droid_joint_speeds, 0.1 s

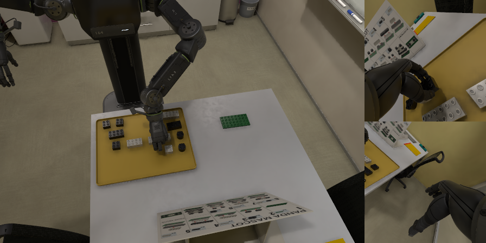R joints 27 107 -7 128 93 -66 38, 409 -354 1057, 0 0 -100, 100 0 0, 81, tips 13 -10 103, 18 89 104, 3 90 105, -11 90 102, -24 88 86. L joints 92 25 -114 78 57 -52 76, 652 111 815, 0 0 -100, -100 -6 0, 26, tips 13 -19 104, 19 -57 105, 5 -58 105, -8 -34 50, -18 -33 45. Torso joints 639. Base. Camera 1183 98 1709, -57 12 -81, 20 98 1

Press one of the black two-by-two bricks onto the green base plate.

[-0.02, 0.01, 0.07, -0.04, 0.05, -0.03, -0.03, 0.00, 0.000, 0.000, 0.000, 0.000, 0.000, 0.000, 0.000, 0.000, 0.000, 0.000, 0.000, 0.000, 0.000, 0.000, 0.000, 0.20, 0.62, -0.20, 0.42, 0.02, 0.24, -0.21, 0.86, 0.000, 0.000, 0.000, 0.000, 0.000, 0.000, 0.000, 0.000, 0.000, 0.001, -0.004, -0.014, 0.000, 0.000, 0.000, -0.019, 0.000, 0.000, 0.00]
